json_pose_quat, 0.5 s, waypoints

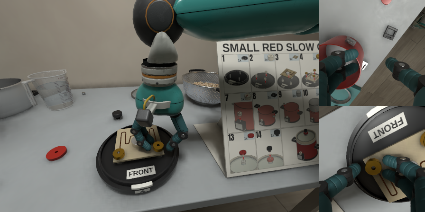R 403 -41 58, 0 0 -100, 36 93 0, 31, tips 0 -25 146, 12 24 146, -12 23 146. L 440 369 303, -1 0 -100, -87 -49 1, 40, tips 0 29 146, 12 -28 147, -12 -28 146. Base. Head -8 29. Camera 198 -12 271, 87 -12 -48, -14 -99 0
{"right": {"position": [0.403, -0.041, 0.058], "rotation": [0.002, -0.183, -0.983, -0.001], "gripper": 0.031, "thumb": [0.000, -0.025, 0.146], "index": [0.012, 0.024, 0.146], "middle": [-0.012, 0.023, 0.146]}, "left": {"position": [0.440, 0.369, 0.303], "rotation": [0.003, 0.864, -0.504, -0.001], "gripper": 0.040, "thumb": [0.000, 0.029, 0.146], "index": [0.012, -0.028, 0.147], "middle": [-0.012, -0.028, 0.146]}, "base": [0.000, 0.000, 0.000], "head": [-0.138, 0.505]}

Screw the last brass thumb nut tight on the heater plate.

{"right": {"position": [0.405, -0.041, 0.058], "rotation": [0.002, 0.259, -0.966, 0.001], "thumb": [0.000, -0.024, 0.145]}}
